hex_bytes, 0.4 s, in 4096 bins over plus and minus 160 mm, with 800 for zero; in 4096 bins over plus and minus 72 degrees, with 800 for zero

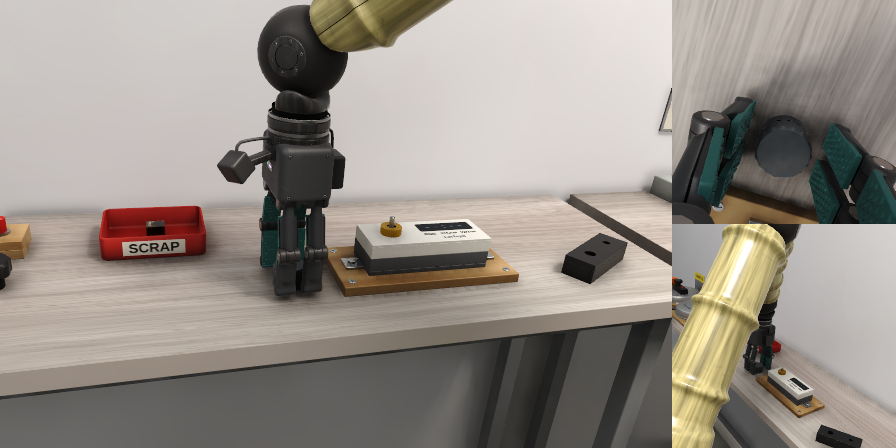R -28 310 584, -1 100 0, -34 0 94, 54. Camera 1183, 3 40 91, 100 -7 0

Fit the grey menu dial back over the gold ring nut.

7FF7FF816800800800DFF
